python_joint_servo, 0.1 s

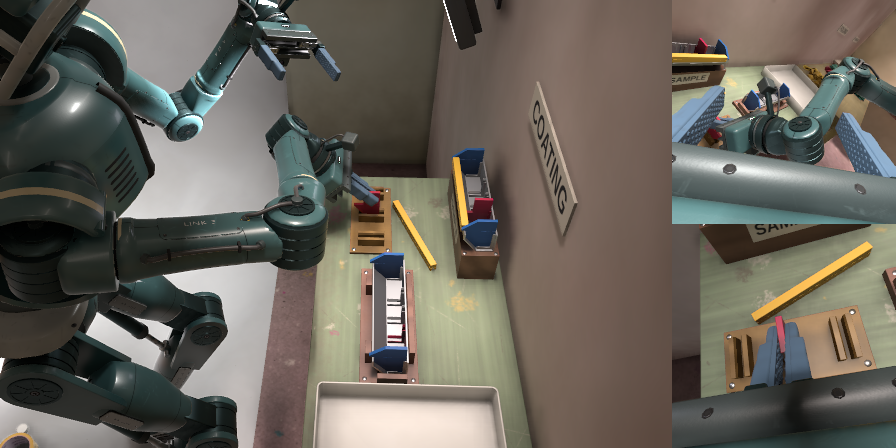R joints 81 0 -102 86 -143 90 107, 534 43 65, 70 -18 -69, -25 -97 -1, 5. L joints 25 24 11 116 -83 86 -14, 444 163 278, 29 -94 -16, -87 -33 36, 110. Torso joints 355. Base. Camera 295 -783 891, 14 68 -72, 98 -22 -1
right.servo_j([1.410, 0.005, -1.775, 1.496, -2.501, 1.565, 1.873])
right.gripper.move(0.005)
left.servo_j([0.444, 0.416, 0.184, 2.017, -1.451, 1.504, -0.236])
left.gripper.move(0.110)
torso.move(0.355)
base.move(0.000, 0.000, 0.000)

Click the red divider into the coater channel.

right.servo_j([1.463, 0.036, -1.729, 1.555, -2.457, 1.612, 1.847])
right.gripper.move(0.000)
